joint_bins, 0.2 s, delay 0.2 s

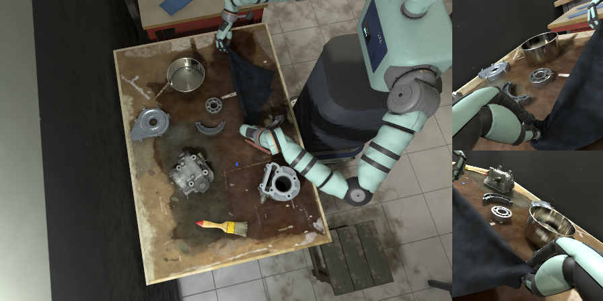R joints 37 30 -9 87 89 -91 20, 550 -181 56, -21 31 -93, 84 54 -1, 0, tips 10 44 100, 17 44 105, 2 47 106. L joints 38 57 -39 107 76 -57 50, 506 173 56, -12 -34 -93, -95 32 1, 0, tips 12 -34 105, 18 -43 106, 4 -39 106. Torso joints 209. Base. Camera 633 538 1145, -3 -26 -97, -100 10 1

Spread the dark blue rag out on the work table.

129 128 128 126 128 128 127 0 128 128 128 128 128 128 128 128 128 129 128 128 127 128 128 128 0 128 128 128 128 128 128 128 128 128 128 128 128 128
